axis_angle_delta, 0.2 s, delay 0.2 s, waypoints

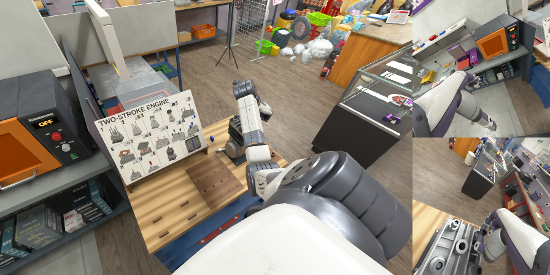R 404 -666 241, 1 1 -100, -40 -92 -1, 1, tips 19 36 106, 18 59 109, 7 45 63, -10 41 57, -22 42 52. L 396 467 514, 0 -17 -99, -100 -1 0, 96, tips 15 12 123, 21 -106 124, 4 -106 125, -13 -107 122, -28 -104 102. Base. Head -44 47. Camera 109 -55 815, 49 -48 -73, -70 -72 0

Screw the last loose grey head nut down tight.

right rotation: 0.00 0.01 -1.00 44.3; gripper: 0.0; thumb: 0.3 2.8 -2.4; index: 0.8 -3.1 -2.8; middle: 0.0 0.0 0.0; ring: 0.0 0.0 0.0; little: 0.0 0.0 -0.1
left position: -0.1 0.0 0.0; rotation: 0.73 -0.37 -0.58 0.2
base: 0.0 0.0 0.0
head: 0.5 0.1
